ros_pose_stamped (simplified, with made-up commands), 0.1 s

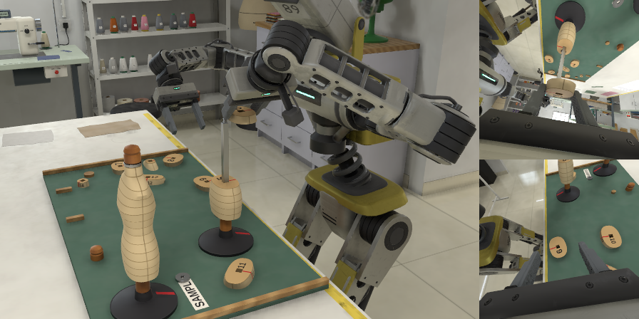R 329 -222 160, 0 74 -67, 100 0 0, 71. L 409 207 330, -6 -74 -67, 100 -8 0, 48. Base. Camera 874 1023 613, -46 -81 -38, -87 49 0
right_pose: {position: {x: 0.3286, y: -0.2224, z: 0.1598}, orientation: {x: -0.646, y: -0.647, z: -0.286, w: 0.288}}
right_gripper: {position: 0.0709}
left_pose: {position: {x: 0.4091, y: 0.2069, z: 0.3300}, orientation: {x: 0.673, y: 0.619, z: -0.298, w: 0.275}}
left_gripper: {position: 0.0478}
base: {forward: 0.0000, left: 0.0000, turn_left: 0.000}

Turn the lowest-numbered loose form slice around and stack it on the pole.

left_pose: {position: {x: 0.4094, y: 0.2056, z: 0.3301}, orientation: {x: 0.673, y: 0.618, z: -0.299, w: 0.275}}
left_gripper: {position: 0.0380}
